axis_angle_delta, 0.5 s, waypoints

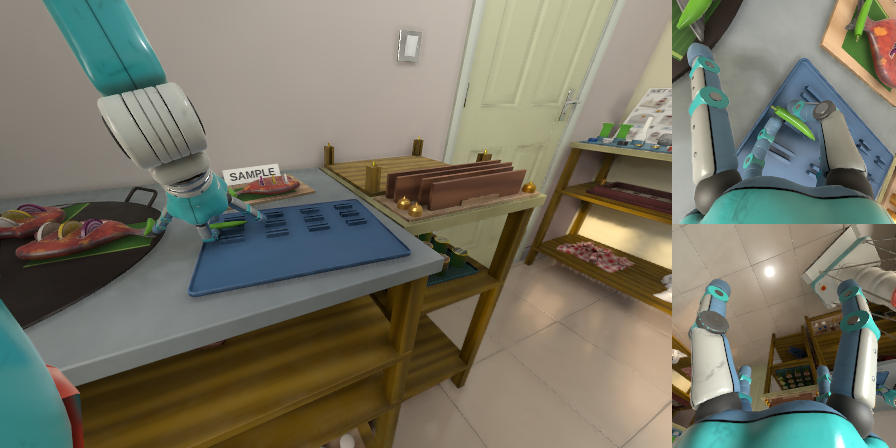R 301 -379 313, 0 0 -100, 0 100 0, 126, tips 0 -73 123, 72 0 123, 0 72 123, -72 0 123. L 306 471 24, 33 50 -80, 47 66 59, 15, tips 0 14 123, 85 0 118, 0 -14 123, -81 0 120. Base. Head 40 27. Camera 147 59 221, 68 57 -45, 64 -77 0

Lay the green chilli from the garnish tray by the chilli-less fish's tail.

right position: 0.0 0.0 0.1; rotation: 0.23 -0.97 0.07 0.1; index: 0.0 0.0 0.0
left position: -0.3 -0.2 1.3; rotation: -0.81 0.58 0.12 11.2; gripper: 1.9; thumb: 0.0 0.2 0.0; index: 1.0 0.0 -0.7; middle: 0.0 -0.3 0.0; ring: -1.5 0.0 -1.1
base: 0.0 0.0 0.0
